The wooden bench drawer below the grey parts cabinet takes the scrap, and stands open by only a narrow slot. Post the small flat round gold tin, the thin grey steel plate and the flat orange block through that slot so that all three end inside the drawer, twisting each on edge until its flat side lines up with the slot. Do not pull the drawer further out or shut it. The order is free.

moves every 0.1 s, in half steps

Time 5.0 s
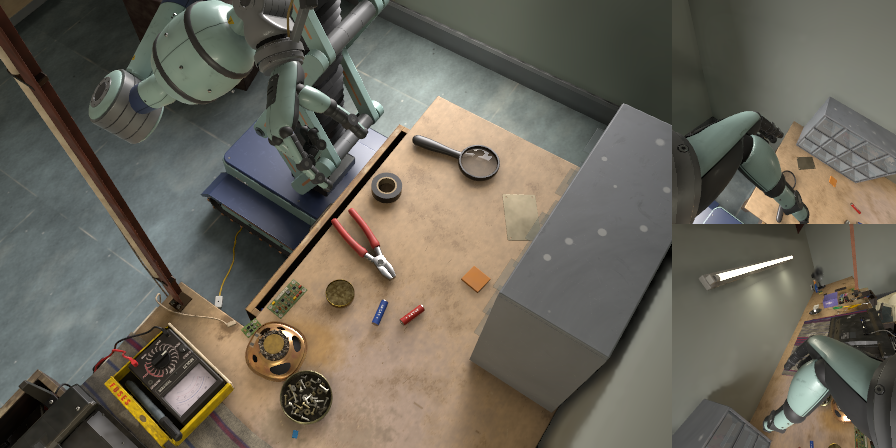C561 R492679371573556460449505414049t515503625i515589626m507544573r490540565e404700417 L553680479481564425405469498096t515512623i521394624m504394625r487393622e596663563

R488612493493496495500t500497499i500502499m499500500r500500501e485596558
R483612506498498495500t500497499m500500502r500500502e482584566
R482608515502498494500e484572566
R482606519509496493500e486558565
R482608519514496492500e489550562
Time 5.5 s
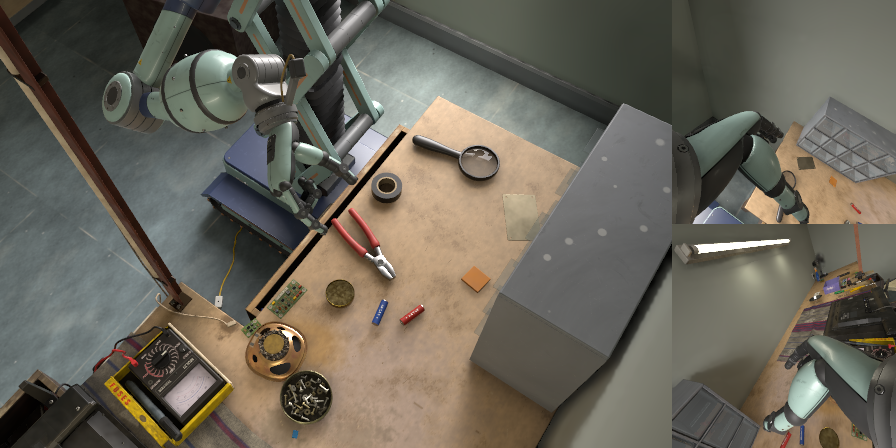C561 R488710373577553464452510413052t515502624i515593625m506544574r490540566e397725439 L553680479481564425405469498096t515512623i521394624m504394625r487393622e596663563

R482606515513496494500e492538557
R484608513514498503500e495526541
R488602510512498513500e503512516
R503578503507492526500e511490470
R518548496502486539500e521468427
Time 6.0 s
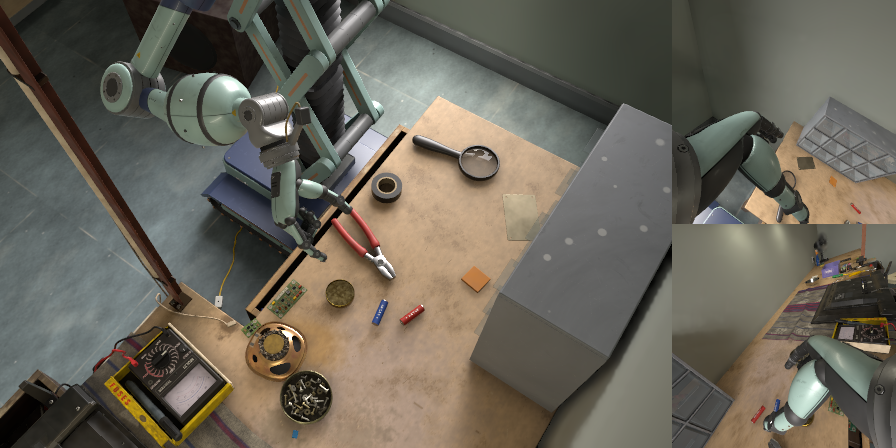C561 R487736375571565473455512411052t515502624i515593625m506544574r490540566e392730451 L553680479481564425405469498096t515512623i521394624m504394625r487393622e596663563

R524524492498480546500e528450404
R525512490496474550500
R522510493496472550500
R516510497494470549500
R511512498492470548500
